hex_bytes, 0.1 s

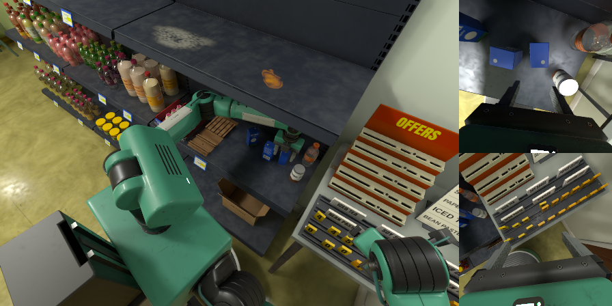R 341 545 107, 35 91 22, 54 0 -84, 110. L 253 789 570, 0 100 0, 87 0 -49, 65. Base. Camera 916, 1 81 59, 100 -2 0

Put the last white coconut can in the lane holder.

8008008008008008000007F49068048007FD855688800800800
